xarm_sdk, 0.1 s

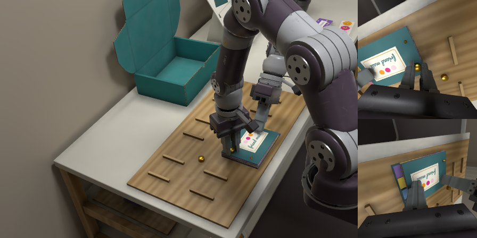R 344 -68 40, 1 60 -80, -1 80 60, 0. L 373 44 40, -1 1 -100, 55 84 0, 17. Base. Camera -53 789 862, 48 -61 -63, -83 -54 -11
right.set_servo_cartesian([344.4, -68.2, 40.2, 143.4, 0.8, -179.6])
right.set_gripper_position(0)
left.set_servo_cartesian([373.5, 44.2, 40.1, -179.9, -0.7, 146.8])
left.set_gripper_position(150)
base.move(0.0, 0.0, 0.0)

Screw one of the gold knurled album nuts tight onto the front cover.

right.set_servo_cartesian([344.8, -68.3, 38.0, 143.7, 0.9, -179.6])
right.set_gripper_position(4)
left.set_servo_cartesian([373.3, 44.4, 39.4, -179.9, -0.8, 146.9])
left.set_gripper_position(277)
base.move(0.0, 0.1, 0.0)
